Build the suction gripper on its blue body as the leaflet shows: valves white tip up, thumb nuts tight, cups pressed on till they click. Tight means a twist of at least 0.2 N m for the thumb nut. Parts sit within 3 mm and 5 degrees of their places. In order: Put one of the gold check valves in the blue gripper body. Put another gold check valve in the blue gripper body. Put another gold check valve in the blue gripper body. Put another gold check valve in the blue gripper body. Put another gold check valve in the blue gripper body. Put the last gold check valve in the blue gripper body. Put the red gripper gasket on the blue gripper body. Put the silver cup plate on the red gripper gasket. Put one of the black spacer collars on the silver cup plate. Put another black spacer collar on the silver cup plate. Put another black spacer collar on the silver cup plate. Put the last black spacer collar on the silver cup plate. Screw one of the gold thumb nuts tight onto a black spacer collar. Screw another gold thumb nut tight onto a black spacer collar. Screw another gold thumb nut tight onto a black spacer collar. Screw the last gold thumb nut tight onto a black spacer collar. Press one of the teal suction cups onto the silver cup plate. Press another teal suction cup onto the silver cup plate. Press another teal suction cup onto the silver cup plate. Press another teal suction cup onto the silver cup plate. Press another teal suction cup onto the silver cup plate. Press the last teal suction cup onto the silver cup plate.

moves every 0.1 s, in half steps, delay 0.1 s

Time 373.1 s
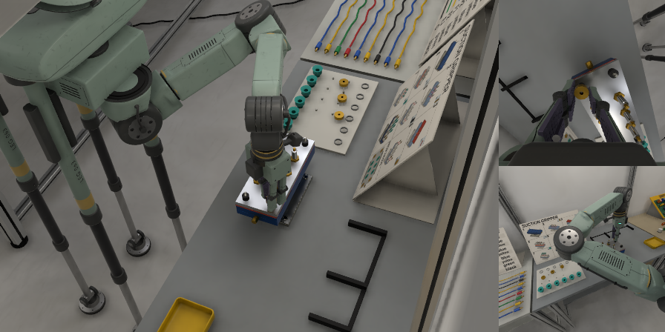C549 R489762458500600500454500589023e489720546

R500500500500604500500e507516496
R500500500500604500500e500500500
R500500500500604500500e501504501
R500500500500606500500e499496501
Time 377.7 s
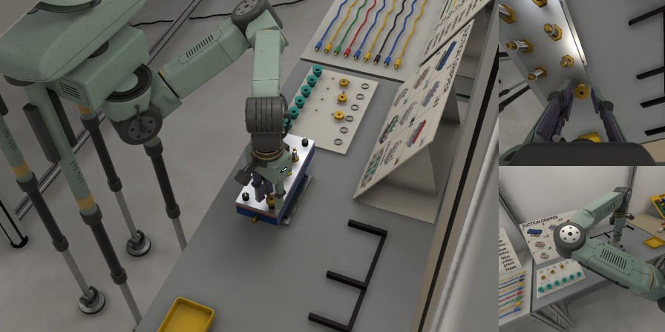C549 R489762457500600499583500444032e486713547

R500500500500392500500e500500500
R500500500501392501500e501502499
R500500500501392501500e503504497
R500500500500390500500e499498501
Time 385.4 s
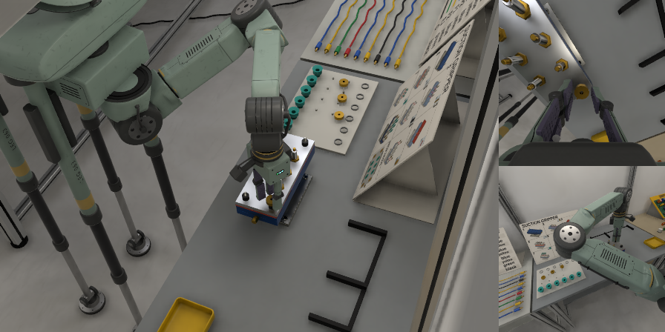C549 R489763457500600500570500429032e486713547

R500500500499392501500e501504501
R501500501501392501500e501502499
R500500500501392501500e501502499
R500500500500392500500e501504501
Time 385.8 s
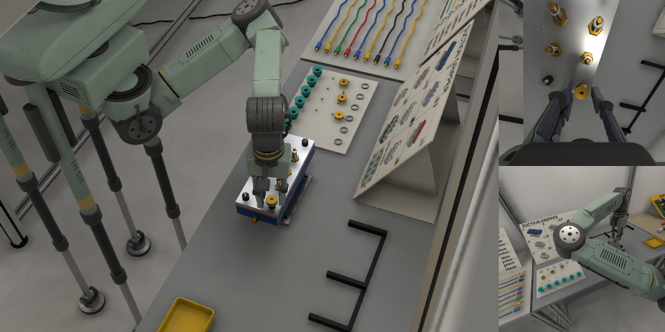C549 R489763457499600500600501501032e486713547

R499500501500390500500e499498501
R499500501500392500500e501504499
R500500500500390500500e500500500
R500500500500392500500e500500500
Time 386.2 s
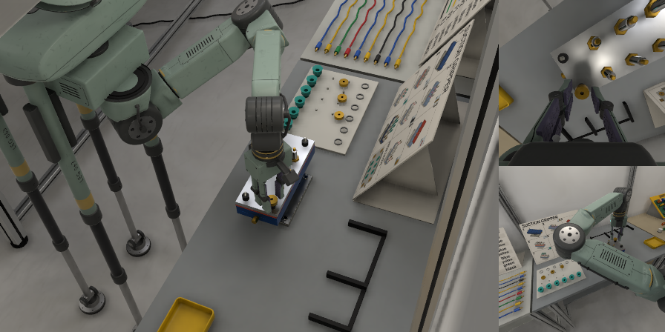C549 R489763457500600499568501574032e486714547

R501500501501390501500e501502499
R500500500501392501500e500498500
R500500500500392500500e497496500
R497500500500392500500e496492501
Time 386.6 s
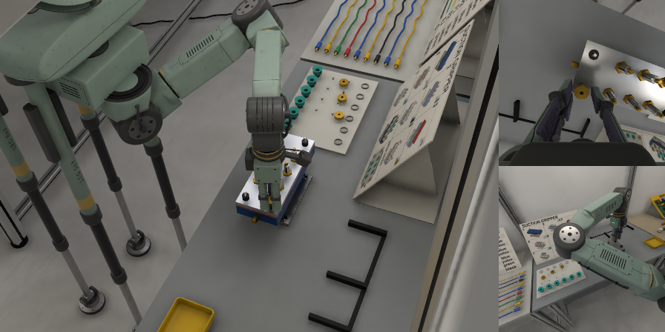C549 R489763458500600500491500600032e486713547

R499500499500392500500e501502499
R500500500500392500500e496492501
R500500500500396500500e499498501
R500500500500412500500e499498501
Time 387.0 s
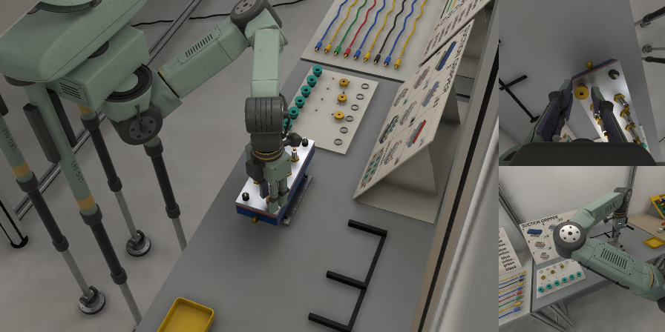C549 R489763458500600500423500564032e485712548

R499500499499436501500
R500500500500466500500
hold
hold
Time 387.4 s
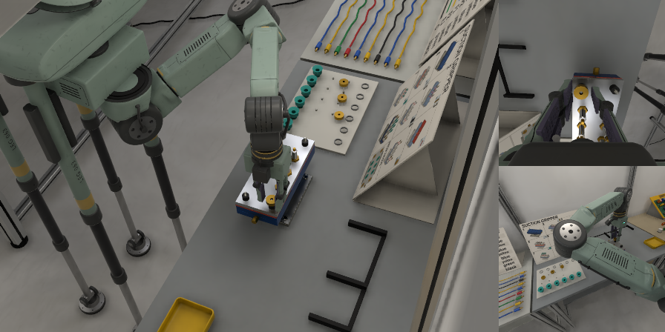C549 R489762458500600500407500538032e484710548

R500500500500500500477
R500500500
hold
hold
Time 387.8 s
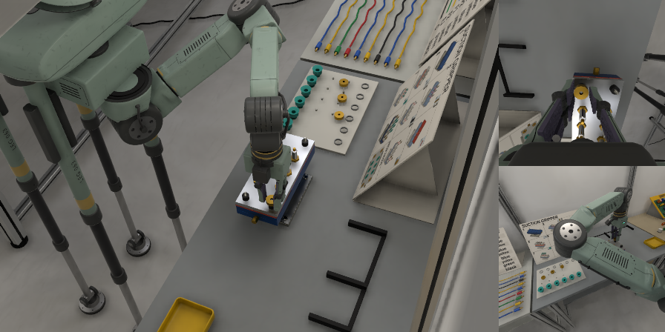C549 R489763458500600500407501538024e484710548

hold
hold
hold
hold
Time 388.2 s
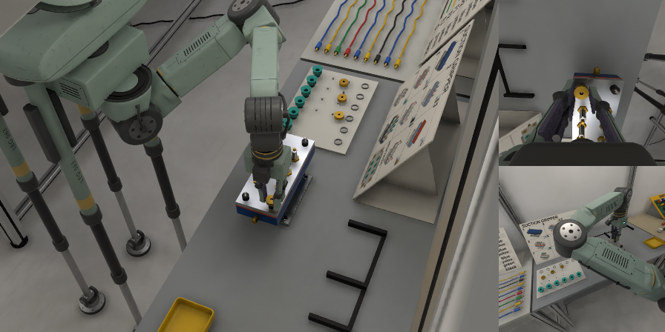C549 R489763458500600500407501538023e484710548

R500500500501526501500
R500500500501556501500
R500500500499584501500
R500500500499600501500e524550494
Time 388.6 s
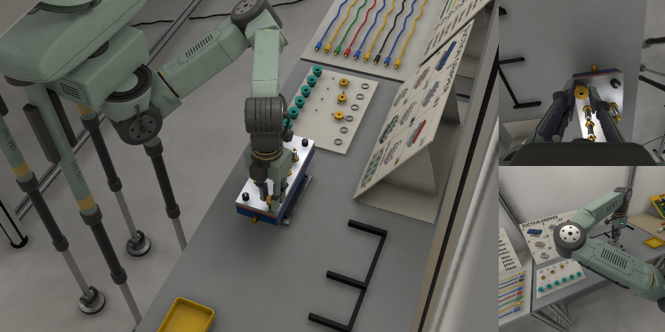C549 R489763458500600500428500569023e487715547

R500500500500606500500
R500500500500610500500e512524495
R500500500500608500500
R500500500500610500500e500500500
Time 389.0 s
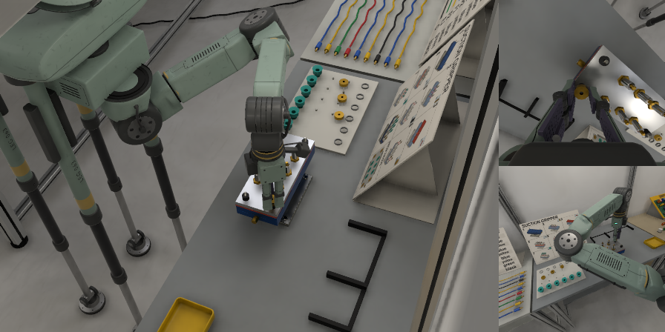C549 R489763458500600500499500600023e490722546

R500500500500610500500e497494503
R500500500500608500500e497494503
R500500500500608500500e501504499
R500500500499608499500e500502500
